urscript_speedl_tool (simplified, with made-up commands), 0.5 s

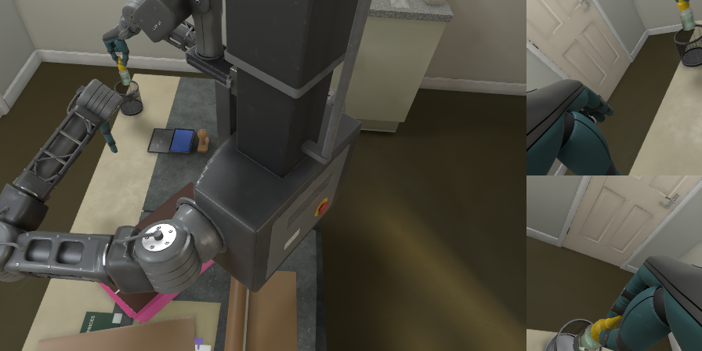R -428 813 1122, -1 100 -1, -91 0 42, 4, tips 16 31 124, 16 56 126, 6 45 63, -11 43 56. L -396 792 754, 0 100 0, 78 0 -63, 96, tips 15 12 123, 21 -106 124, 4 -106 125, -13 -107 122. Base. Camera 1021, 4 78 63, 100 -5 0

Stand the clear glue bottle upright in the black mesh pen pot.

right: speedl(in_tool([0.000, 0.000, 0.000, 0.00, 0.00, 0.00]), a=5)
right: rq_move(255)
right: set_thumb([0.000, 0.000, 0.000])
right: set_index([0.000, 0.000, 0.000])
right: set_middle([0.000, 0.000, 0.000])
right: set_ring([0.000, 0.000, 0.000])
left: speedl(in_tool([0.000, 0.000, 0.000, 0.00, 0.00, 0.00]), a=5)
left: rq_move(0)
left: set_thumb([0.000, 0.000, 0.000])
left: set_index([0.000, 0.000, 0.000])
left: set_middle([0.000, 0.000, 0.000])
left: set_ring([0.000, 0.000, 0.000])
set_base([-0.001, -0.001, 0.001])
